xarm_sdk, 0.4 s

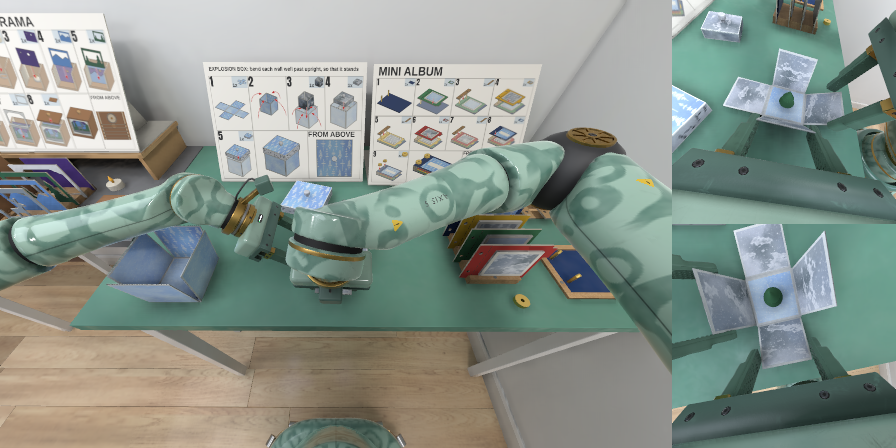R 382 4 879, 26 -1 -97, -4 -100 0, 66. L 461 67 883, -1 -77 -64, -100 2 0, 66. Base. Head 0 49. Camera 192 0 1262, 66 0 -75, 0 -100 0
right.set_servo_cartesian([381.8, 4.1, 879.4, 179.8, -14.8, -2.3])
right.set_gripper_position(513)
left.set_servo_cartesian([461.3, 67.1, 883.2, -179.7, -50.2, -91.2])
left.set_gripper_position(512)
base.move(0.0, 0.0, 0.0)
head.move(-0.1, 48.6)

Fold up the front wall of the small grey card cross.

right.set_servo_cartesian([394.8, 3.1, 897.3, 180.0, -15.2, -2.7])
right.set_gripper_position(606)
left.set_servo_cartesian([460.8, 66.7, 882.7, -180.1, -50.2, -90.8])
left.set_gripper_position(427)
base.move(0.0, 0.1, 0.0)
head.move(-0.3, 48.6)
